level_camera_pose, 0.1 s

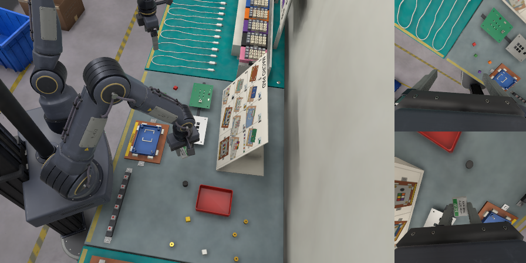R -30 1024 553, 0 100 0, -91 0 -41, 33. L -170 844 983, 0 100 0, 37 0 -93, 110. Base. Camera 1912, 2 85 53, 100 -2 0
R493756388500600500409500459033 L458711496500600500537500407110 B500500500

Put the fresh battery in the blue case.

R481756397500600500403500474000
